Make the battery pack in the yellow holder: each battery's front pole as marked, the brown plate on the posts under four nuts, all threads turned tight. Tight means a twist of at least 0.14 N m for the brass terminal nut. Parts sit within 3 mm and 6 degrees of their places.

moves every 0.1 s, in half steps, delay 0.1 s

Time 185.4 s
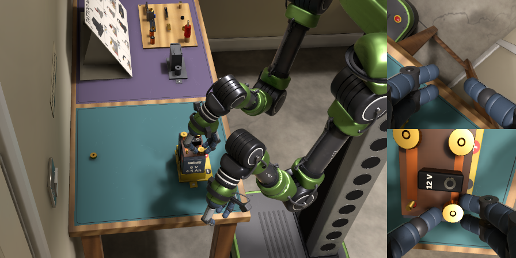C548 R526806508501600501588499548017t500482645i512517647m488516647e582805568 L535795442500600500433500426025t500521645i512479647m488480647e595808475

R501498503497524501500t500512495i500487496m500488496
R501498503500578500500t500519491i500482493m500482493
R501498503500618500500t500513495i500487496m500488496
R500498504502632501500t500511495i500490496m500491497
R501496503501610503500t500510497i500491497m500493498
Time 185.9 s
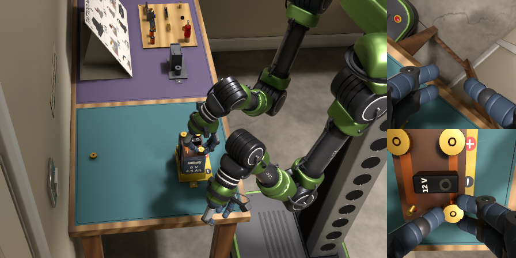C548 R525806508501600500599499514011t500485644i512513646m488512645e582805566 L535795441500600500433500426025t500521645i512479647m488480647e595808475

R501496503501574503500t500509497
R501496503501540503500t500508497i500492497m500493498
R501498503m500494498
Rt500506498i500493498m500495498
Rt500505498i500494498
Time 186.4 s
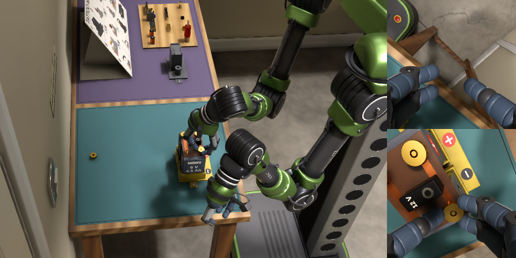C548 R525806509500600500596500472012t500485644i512514646m488513646e581802561 L535795442500600500433500426025t500521645i512479647m488480647e595808475

hold
Rt500504499i500494498m500496499
Rt500503499i500496498m500497499
R501498503500492500500t500501500i500499500m500499500
R501498503500478500500t500499500i500501500m500501500
R502500501498440499500t500498500i500502500m500502500
R502500501498400499500t500497500i500503500m500503500
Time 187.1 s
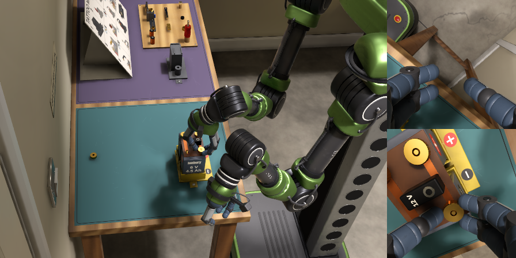C548 R525806508500600501598500478015t500483645i512516647m488515647e581802561 L535795442500600500433500426025t500521645i512479647m488480647e595808475

R503500502498370499500
R503498502497364501500t500502501i500499500m500499500
R503498499496402502500t500506499i500493498m500494499
R500496500498456503500t500501501i500497500m500498500
R502498501499524502500t500504498i500496498m500496498
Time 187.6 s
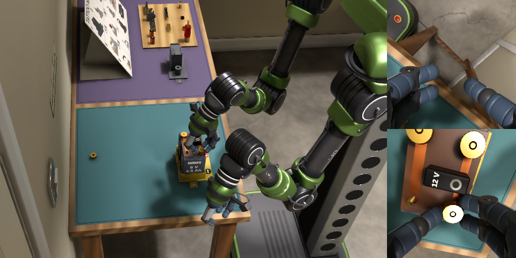C548 R525806508501600500586499551014t500483645i512515646m488515646e582805568 L535795442500600500433500426025t500521645i512479647m488480647e595808475

R501498503500578500500t500511495i500491496m500491496
R501498503500618500500t500513494i500490496m500489496
R501498503499632502500t500511496i500492498m500491497
R501496503501610503500
R502496501501574503500t500508497i500494498m500493497
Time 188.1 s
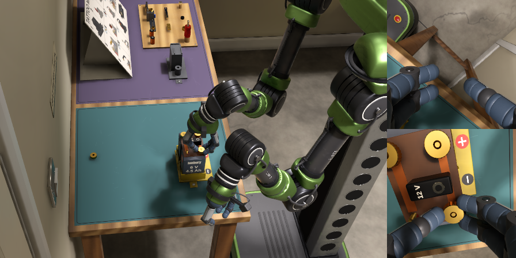C548 R525806509501600500600499496012t500485644i512514646m488514646e582804564 L535795442500600500433500426025t500521645i512479647m488480647e595808475

R502496501501532503500t500503499i500498499m500498499
R502498501499496502500t500499500i500501500m500501500
R502498501500448500500t500498500i500502500m500502500
R502498501500402500500t500498500m500502500
R502498501500370500500i500501499
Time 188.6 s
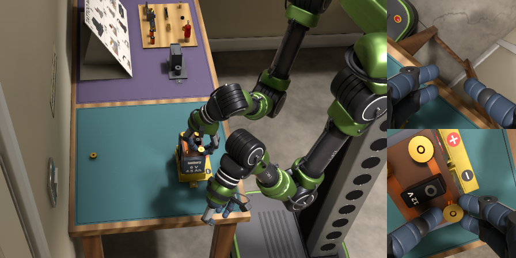C548 R525806508501600500599499490016t500482645i512516646m488516646e581803562 L535795442500600500433500426025t500521645i512479647m488480647e595808475

R503498499499364502500t500498501i500501500
R502498501497402501500t500507498i500494498m500494498
R502498501496456502500t500516494i500487496m500487496
R501498503497524501500t500501500i500499500m500500501
R501498503500578500500t500508497i500494498m500495498
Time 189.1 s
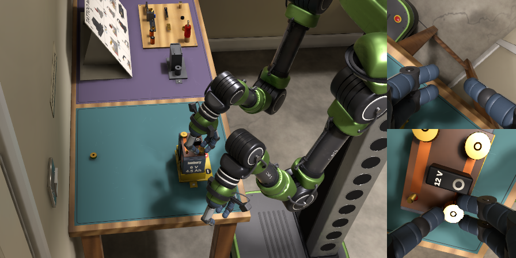C548 R525806508500600500587500550013t500484644i512514646m488514646e582805569 L535795442500600500433500426025t500521645i512479647m488480647e595808475

R501498503500618500500t500516493i500488495m500488495
R501498503502632501500
R501498503501610503500i500489496
R501496503501574503500t500511495i500492497m500492497
R502496501501532503500t500504499i500497499m500497499
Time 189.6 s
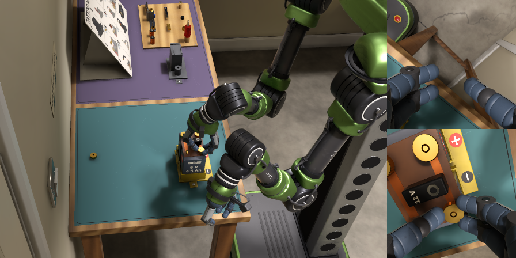C548 R525806509501600500599499484011t500485644i512513645m488513645e581803563 L535795442500600500433500426025t500521645i512479647m488480647e595808475

R502498501499498502500t500499500i500501500m500501500
R502498501500448500500t500498500i500502500m500502500
R502498501500402500500
R502500501500370500500t500499500
R502498501497364501500t500501500i500499500m500499500
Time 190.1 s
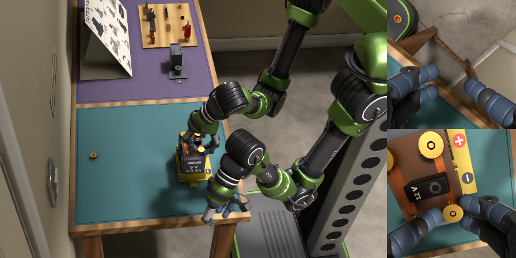C548 R525806508501600501600499506016t500482644i512516646m488516646e582803563 L535795442500600500433500426025t500521645i512479647m488480647e595808475

R502498501497402501500t500510497i500492498m500492498
R502496501496456502500t500519491i500485494m500485494
R502498501499524502500t500519491i500485494m500485494
R501498503500578500500t500512495i500489496m500489496
R502498504500616500500t500511497m500490497
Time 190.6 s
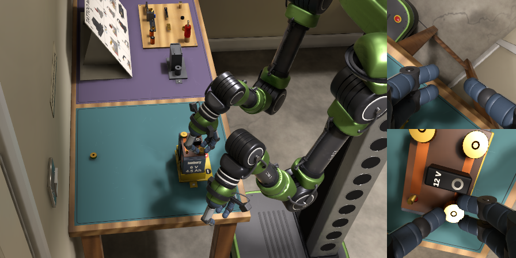C548 R525806508500600500589499545011t500486643i512514645m488513645e582805568 L535795442500600500433500426025t500521645i512479647m488480647e595808475

R502498504499632502500t500511496
R501498503501610503500t500513495i500489496m500490496
R501498503501576503500
hold
R501498503500518500500
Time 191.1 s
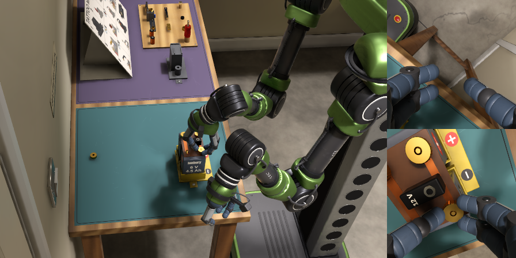C548 R525806509500600500597500476011t500485644i512514645m488513645e581803562 L535795442500600500433500426025t500521645i512479647m488480647e595808475

Rt500512495i500490496m500491496
hold
Rt500511496m500492497
hold
Rt500508497i500493498m500494498
R502498501500492500500t500503499i500497499m500498499
R502498501500478500500t500499500i500501500m500501500
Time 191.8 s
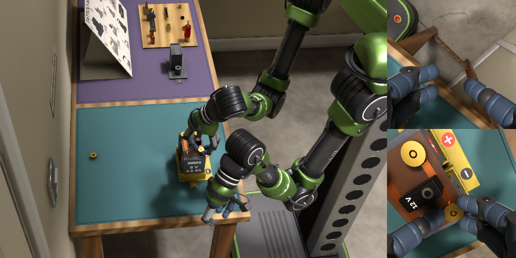C548 R525806509501600500596499472011t500485644i512514646m488513645e581802561 L535795442500600500433500426025t500521645i512479647m488480647e595808475

R502500501500440500500t500498500i500502500m500502500
R502500501500400500500
R503500502499370502500
R503498502497364501500t500497502i500501501m500499501
R502498501496402502500t500506499i500494499m500495499
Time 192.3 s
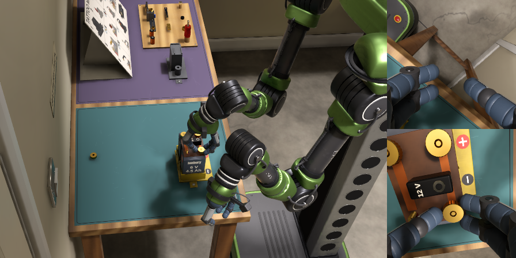C548 R525806508501600501599499516016t500482644i512517646m488515646e582804565 L535795442500600500433500426025t500521645i512479647m488480647e595808475

R500496500496456502500t500516493i500487495m500488495
R502498501499524502500t500523489i500481492m500482492
R501498503500578500500t500517492i500486494m500485494
R501496503500616500500t500511496i500491497m500489496
R501496503499632502500t500513495i500490496m500487495
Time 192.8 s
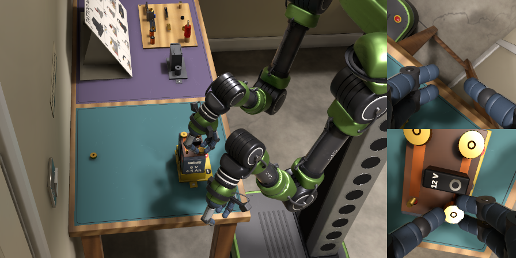C548 R525806508501600500592499539011t500485643i512513645m488513645e582805568 L535795442500600500433500426025t500521645i512479647m488480647e595808475

R502496501501610503500t500511496i500491497m500488496
R502496501501576503500t500509497i500493498m500491497
R500496500501534503500t500503499i500498499m500497499
R500498500500498500500t500499500i500501500m500501500
R502498501500448500500t500498500i500502500m500502500
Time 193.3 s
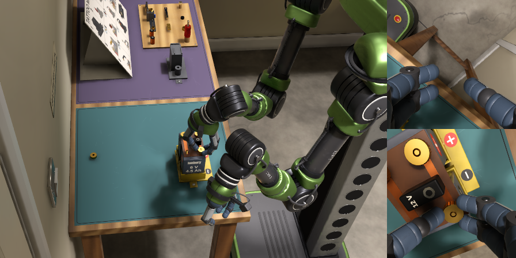C548 R525806509500600500597500476012t500484644i512514646m488514646e581802561 L535795442500600500433500426025t500521645i512479647m488480647e595808475

R502498501500402500500
R502498501500370500500
R502498501499364502500t500497501i500501500m500501500
R502498501496402502500t500507498i500494498m500494498
R502498501496456502500t500516493i500487495m500487495
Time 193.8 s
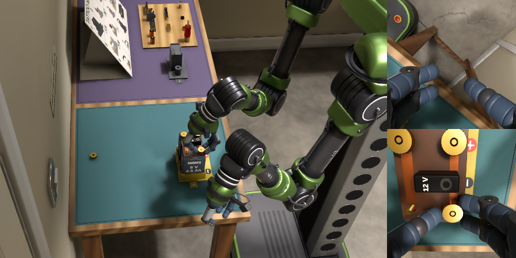C548 R526806508501600501594498535017t500481644i512516646m488516646e582805567 L535795442500600500433500426025t500521645i512479647m488480647e595808475

R502498501497524501500t500523489i500482492m500482492
R501498503500578500500t500520491i500483493m500483493
R501498503500618500500i500483493
R500498504500632500500t500516493i500484494m500487495
R501498503501610503500t500511496i500488496m500490497
